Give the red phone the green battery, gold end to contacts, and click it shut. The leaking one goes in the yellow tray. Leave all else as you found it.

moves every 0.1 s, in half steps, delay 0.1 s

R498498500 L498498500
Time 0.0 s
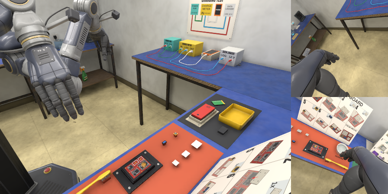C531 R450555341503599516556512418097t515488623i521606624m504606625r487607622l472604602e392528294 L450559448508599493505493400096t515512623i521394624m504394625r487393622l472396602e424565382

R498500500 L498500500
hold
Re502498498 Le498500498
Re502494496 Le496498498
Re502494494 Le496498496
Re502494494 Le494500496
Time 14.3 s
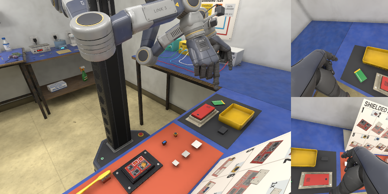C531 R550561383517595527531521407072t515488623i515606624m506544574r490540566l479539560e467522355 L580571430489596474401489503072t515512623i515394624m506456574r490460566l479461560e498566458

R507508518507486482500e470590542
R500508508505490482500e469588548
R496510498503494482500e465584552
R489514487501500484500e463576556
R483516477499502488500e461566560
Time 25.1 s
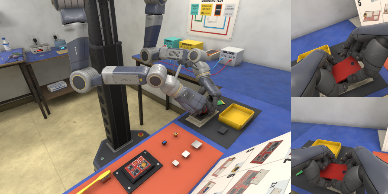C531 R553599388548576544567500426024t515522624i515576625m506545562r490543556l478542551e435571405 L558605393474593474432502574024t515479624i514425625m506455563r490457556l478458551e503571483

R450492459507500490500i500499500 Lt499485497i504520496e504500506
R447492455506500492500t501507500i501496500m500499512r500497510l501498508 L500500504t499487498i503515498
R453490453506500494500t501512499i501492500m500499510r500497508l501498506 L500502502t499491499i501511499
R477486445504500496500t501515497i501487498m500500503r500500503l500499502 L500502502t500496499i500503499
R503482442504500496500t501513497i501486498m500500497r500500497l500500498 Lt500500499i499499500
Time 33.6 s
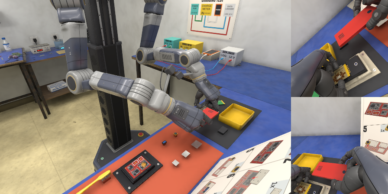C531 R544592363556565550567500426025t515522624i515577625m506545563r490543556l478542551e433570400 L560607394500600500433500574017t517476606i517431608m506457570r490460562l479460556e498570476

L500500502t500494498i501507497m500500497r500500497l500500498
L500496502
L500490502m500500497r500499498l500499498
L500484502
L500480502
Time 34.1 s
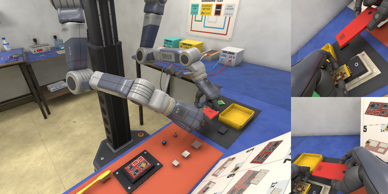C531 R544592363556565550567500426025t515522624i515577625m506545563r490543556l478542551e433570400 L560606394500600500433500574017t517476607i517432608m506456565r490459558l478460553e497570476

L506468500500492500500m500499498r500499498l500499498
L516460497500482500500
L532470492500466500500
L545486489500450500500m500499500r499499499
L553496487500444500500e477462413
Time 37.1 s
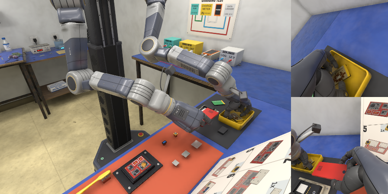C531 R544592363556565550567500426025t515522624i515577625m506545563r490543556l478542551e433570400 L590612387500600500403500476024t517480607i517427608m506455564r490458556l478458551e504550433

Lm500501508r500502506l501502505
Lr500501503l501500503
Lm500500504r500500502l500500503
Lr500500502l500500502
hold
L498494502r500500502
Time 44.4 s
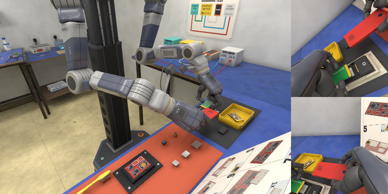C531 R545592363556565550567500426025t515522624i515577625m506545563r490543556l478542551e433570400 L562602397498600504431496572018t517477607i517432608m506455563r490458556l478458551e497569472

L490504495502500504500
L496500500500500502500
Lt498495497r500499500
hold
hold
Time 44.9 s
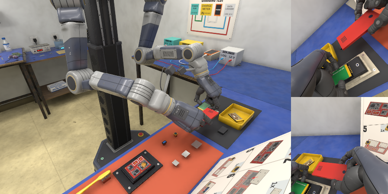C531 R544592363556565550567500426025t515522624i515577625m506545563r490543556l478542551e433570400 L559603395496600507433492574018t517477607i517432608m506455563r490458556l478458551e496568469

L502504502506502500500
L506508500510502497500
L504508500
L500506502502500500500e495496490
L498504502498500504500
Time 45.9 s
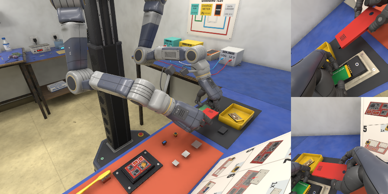C531 R544592363556565550567500426025t515522624i515577625m506545563r490543556l478542551e433570400 L560606395490599506434489575018t515476607i517432608m506455563r490457556l478458551e496568466

L498502502489500491500
L498504504487500487500
L498502504489500491500
L500502502t500497498i501505498
L500502502500500500500t500499499i500502499
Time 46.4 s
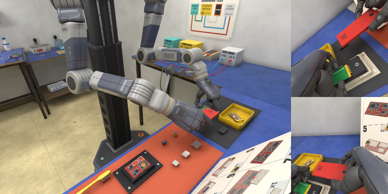C531 R544592363556565550567500426025t515522624i515577625m506545563r490543556l478542551e433570400 L560607394496600496434500575018t516476607i517432608m506455563r490457556l478458551e499570477

Lt500501500i500499500
Lt499503500i500498500
Lt499504500i500496500
Li499495500m500501504r500501504l500502503
Lt500501500m500502507l500501503
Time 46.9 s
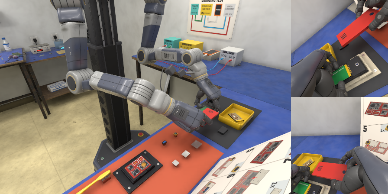C531 R544592363556565550567500426025t515522624i515577625m506545563r490543556l478542551e433570400 L560607394496600497434500575022t516479607i517430608m506455563r490457556l478458551e499570477

Lm500502507r500502507l501502506
Lt501499500m500500506r500500504l501501504
Lm500500505r500499503l500500503
Lr500500502l500500502
hold
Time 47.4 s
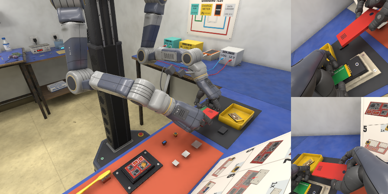C531 R544592363556565550567500426025t515522624i515577625m506545563r490543556l478542551e433570400 L560607394496600497434500575023t516480607i516426608m506457572r490458563l478460557e499570477

hold
Rt502514497i501488498 L502480508496500504500t501495500i501505500r500501502l501501502
L509462516491500511500
L519460525485498517500i501505500e501500490
L522464531481498521500i500505500
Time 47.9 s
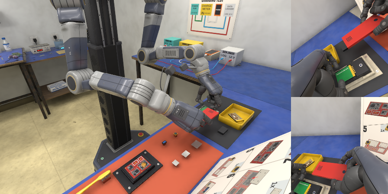C531 R544592363556565550567500426025t515522624i515578625m506545563r490543556l478542551e433570400 L561602396491599492434500575017t517475607i517431608m506457574r490460566l479461560e499570477

L520468529481500521500t500499500i500504500
L515476523485500517500t500498500
L509486512t500497500
L502496504498500502500t500500499i501502499l500500499
Lt500498498i501505498m500500498r500500498l500499498
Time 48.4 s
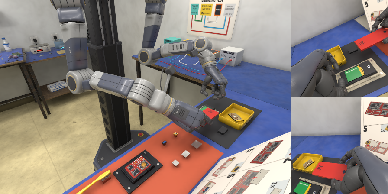C531 R544592363556565550567500426025t515522624i515578625m506545563r490543556l478542551e433570400 L565596401477595479433500575011t517472607i517435608m506457574r490460566l479461560e501570475

Lt500500499i500501500m500499500r500500499l500499500
Lt500497499i500502499m500499500r500500499l500500499
Lt500499501i499498501m500500501r500500501l500500501
R503502512502500502500 Lm500500501
R510506532
R517512553502500504500 L498498502i500499500
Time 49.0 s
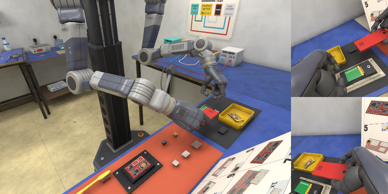C531 R545593365556565551567501426025t515522624i515578625m506545563r490543556l478542551e433570400 L565596401477595480433500575009t517470606i518436608m506456574r490460566l478461560e501570475

R524516571504502506500
R526520581504502508500
R526520581504500506500
R522522567504500504500 L498500502
R515528545504500504500
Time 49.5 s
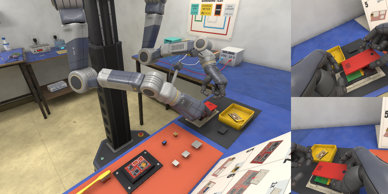C531 R552598385553566553566507426025t515522624i515578625m506545563r490543556l478542551e434571404 L565596401477595480433500575009t517470606i518435608m506456574r490460566l478461560e501570475

R507526524
R502516508t500513498
R496508500
R494504498
R494502498502500498500
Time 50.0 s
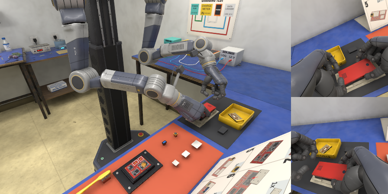C531 R553603389552566554566509426025t515522625i515578625m506545563r490543556l478542551e434571405 L565596401477595480433500575009t517470606i518435608m506456574r490460566l478461560e501570475

R496504498506500494500
R496504500506500494500
R494502504502500496500
R494502506494500494500
R496504506485500489500
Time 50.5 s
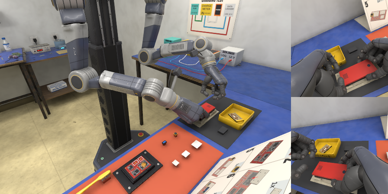C531 R552604389554563556567509426025t515522625i515578625m506545563r490543556l478542551e433571407 L565596401477595480433500575009t517470606i518435608m506456574r490460566l478461560e501570475

R498504504485500487500
hold
R498500502498500498500
hold
hold
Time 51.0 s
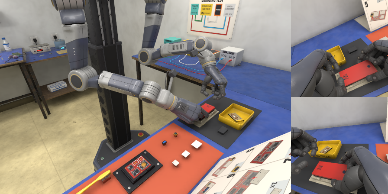C531 R552605389559563551567498426025t515522625i515578625m506545563r490543556l478542551e431572410 L565596401477595480433500575009t517470606i518435608m506456574r490460566l478461560e501570475

L483514483498498502500
R500500500500500502500 L466532466496498504500
L464540464496500504500e495500512
L470540472498500504500
L481530483
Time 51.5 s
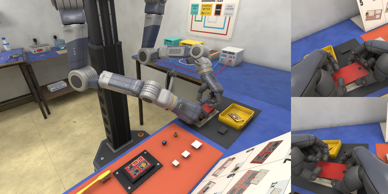C531 R552605389558564551567499426025t515522625i515578625m506545563r490543556l478542551e431572410 L559603395475594478433500574009t517470606i518435608m506456574r490460566l478461560e500571478

R498498502 L494520496
R498498502498500502500 L498514500
L498516502
R500500502 L498522502
L498526502t500501501
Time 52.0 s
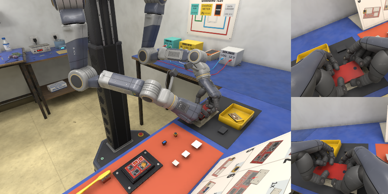C531 R552605389557565550567499425025t514523625i515579625m506545563r490543556l478542551e431571410 L558606393474594477433500574009t518470605i518435607m506456574r490460566l478461560e500571479

Li499500502
L498520502
L498504502t499500502i499500501
L502484506t499497500i500502500m500500498r500500498l501500498
L515464521502500500500t500496499i501504499m500500497r500500497
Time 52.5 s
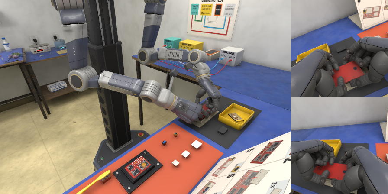C531 R552605389557565550567499426025t515523625i515579625m506545563r490543556l478542551e431572410 L558606393475594477433500574008t518469605i518436607m506456574r490460566l478461560e500571479

L528450537502500496500t500502501i500499501m500500501r500500501l500500501
R498496502 L530454540m500500502r500500502
R498494502498500502500 L524466535502500498500l500500501
R500496502496500504500 L513482519
R500496500
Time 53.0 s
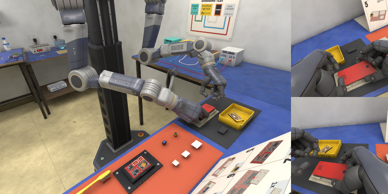C531 R552604389557566550567499426025t515523625i515578625m506545563r490543556l478542551e431572410 L565596401476595479433500574010t518471607i518435608m506456574r490460566l478461560e501571476

hold
L498500502
hold
hold
R498502502504500496500 L500496508t499508500i499492500
R498506502506500494500t500510498i501490499 L503490512496500502500t498514503i497484504
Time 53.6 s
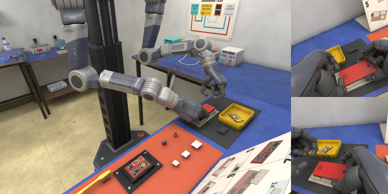C531 R552604389556566549567499426025t515523625i515578625m506545563r490543556l478542551e432571410 L565596401476595479433499574010t518471607i518435608m506456574r490460566l479461559e501570475

R498504502504500496500t500503499i500497500 L503486518494500506500t497517510i498482511
Rt500499500i500501500 L505484522494500506500t498513511
R500500502t500498500i500502500 L505480524494500506500t498508507i500493506e499498488
R498498500t500497500i500503500 L505480524492500508500
R494484496t500496500i500504500 L505478526491500511500t500502501
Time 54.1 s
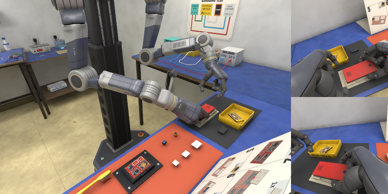C531 R552605389558563551567499426028t514520625i515581625m506545563r490543556l478542551e431572410 L567591406471592474433500574041t514491618i515414619m506456574r490460566l479461559e502571476

R483468491t500492500i500504500m500499504r500499502l500499501 L508476530490500509500
R465454486t501485500i501511500m500500506r500498506l501498506 L508476532492500508500t501501501
R449446481i500508500m500500506r500499505l500499504 L506476532493500510500
R439444479500500502500i500502500m500500506l500499503 L506476528491500511500
R435442480m500499505r500500502l500500502 L505478524492500508500
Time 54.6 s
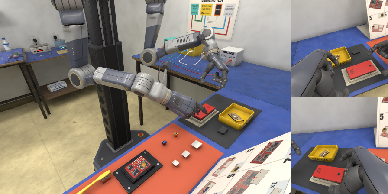C531 R544594385558564551566499425048t515505625i515591625m506545569r490541561l478540555e429572416 L569585414463587467433500574043t515493619i515413620m506456574r490460566l479461559e503570472

R435442480r500500502 L505482522494500506500
R437446479m500499502r500500502l501500502 L505484520494502506500
R445454483502498502500r500500502 L503486516494502506500
R459464488t500501500r500500502l500500502 L503490514496500504500
R478480493l500500502 L500494508
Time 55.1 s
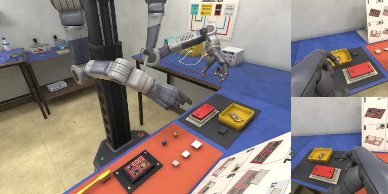C531 R529581380557564551566500425048t515504625i515589625m506543574r490541564l478540558e427571425 L570581419458583462433500574043t515493619i515413620m506456574r490460566l479461559e506569467

R492492498500500500500r500499501
Rr500499501
hold
hold
hold
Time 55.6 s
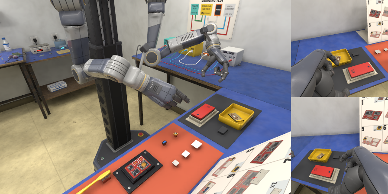C531 R526579379557564551567501425048t515504625i515589625m506543574r490540566l478539560e428571426 L570580419457582462433500574043t515493619i515413620m506456574r490460566l479461559e506569466

hold
hold
hold
hold
hold
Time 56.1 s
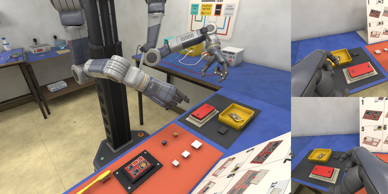C531 R526579379557564551567501425048t515504625i515589625m506543574r490540566l478539560e428571426 L570580419457582462433500574043t515493619i515413620m506456574r490460566l479461559e506569466

done
